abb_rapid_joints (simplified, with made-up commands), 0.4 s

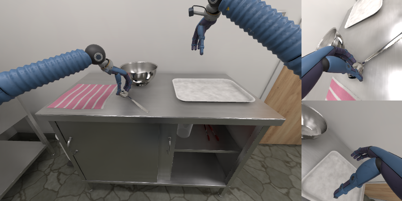R joints 106 36 -63 86 -115 96 -137, 863 -209 1158, 0 0 -100, 100 0 0, 116, tips 15 -27 139, 23 111 142, 6 111 142, -11 111 137. L joints 101 49 -80 100 88 -64 8, 802 196 948, 0 0 -100, -72 69 0, 46, tips 14 -11 144, 23 -72 142, 6 -72 142, -10 -73 138. Torso joints 222. Camera 164 4 1282, 85 4 -53, 4 -100 -1
T_ROB_R: MoveAbsJ [106.3,35.8,-62.6,85.9,-114.9,96.0,-137.3], v10, fine, tool0;
T_ROB_R: g_MoveTo 116.2;
T_ROB_R: Set_thumb [15.0,-27.0,138.7];
T_ROB_R: Set_index [23.0,110.7,142.2];
T_ROB_R: Set_middle [6.1,111.0,142.1];
T_ROB_R: Set_ring [-10.6,111.5,137.5];
T_ROB_L: MoveAbsJ [101.2,49.2,-79.8,99.9,88.1,-64.2,7.8], v10, fine, tool0;
T_ROB_L: g_MoveTo 46.0;
T_ROB_L: Set_thumb [14.5,-10.8,144.4];
T_ROB_L: Set_index [23.3,-71.6,141.7];
T_ROB_L: Set_middle [5.9,-72.0,142.4];
T_ROB_L: Set_ring [-10.3,-72.9,137.6];
Set_torso [221.9];

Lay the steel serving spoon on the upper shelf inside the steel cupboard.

T_ROB_L: MoveAbsJ [101.1,48.6,-79.8,99.2,88.1,-64.3,7.7], v10, fine, tool0;
T_ROB_L: g_MoveTo 45.7;
T_ROB_L: Set_thumb [14.6,-11.5,144.4];
T_ROB_L: Set_index [23.4,-71.6,141.8];
T_ROB_L: Set_middle [5.8,-71.5,142.4];
T_ROB_L: Set_ring [-10.3,-72.1,137.5];
